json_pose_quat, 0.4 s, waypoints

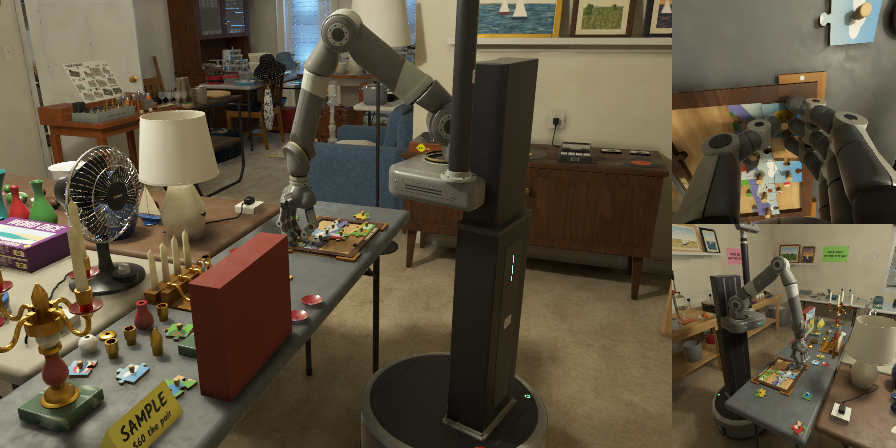R 489 179 42, 4 1 -100, 98 18 5, 8, tips 0 -16 175, 30 12 178, 0 15 178, -30 11 178. Base. Camera -743 1473 722, 60 -72 -34, -77 -63 -2
{"arm": {"position": [0.489, 0.179, 0.042], "rotation": [0.013, 0.640, 0.768, 0.019], "gripper": 0.008, "thumb": [0.000, -0.016, 0.175], "index": [0.030, 0.012, 0.178], "middle": [0.000, 0.015, 0.178], "ring": [-0.030, 0.011, 0.178]}, "base": [0.000, 0.000, 0.000]}

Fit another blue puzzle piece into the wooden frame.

{"arm": {"position": [0.489, 0.179, 0.038], "thumb": [0.000, -0.017, 0.175], "middle": [0.000, 0.016, 0.178], "ring": [-0.030, 0.011, 0.177]}}
